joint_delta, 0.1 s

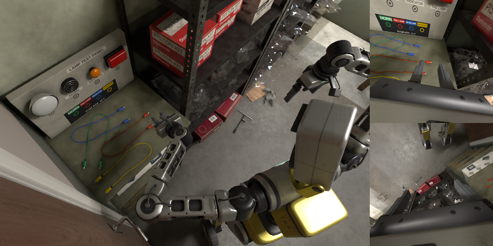R joints 156 37 -108 100 144 -103 62, 300 -145 418, 2 3 -100, 0 100 3, 110. L joints 72 73 -78 123 -155 67 78, 528 342 170, 84 22 -50, 25 -97 0, 34. Torso joints 418. Base. Camera 37 481 1094, 40 -23 -89, -39 -92 7

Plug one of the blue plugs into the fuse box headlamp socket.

R499500500499499500499500 L500498500497500499499500 B548501520
